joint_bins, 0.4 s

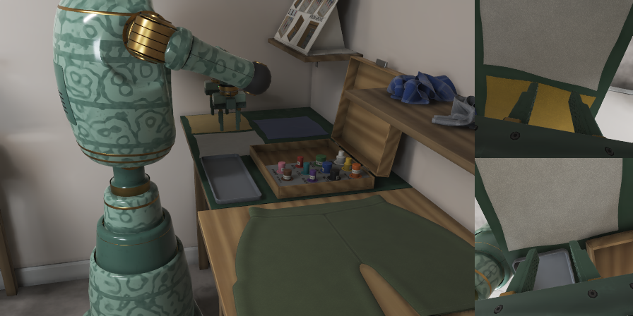R joints 71 2 -92 88 98 -105 44, 376 66 102, 1 1 -100, 97 -22 1, 46. L joints 52 52 -65 108 97 -107 -18, 419 268 98, -1 1 -100, -98 22 1, 46. Torso joints 386. Base. Camera -225 -1391 630, 37 85 -38, 92 -40 -1

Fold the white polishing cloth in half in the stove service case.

128 128 128 129 128 128 128 107 128 128 128 129 128 128 129 106 128 137 127 123
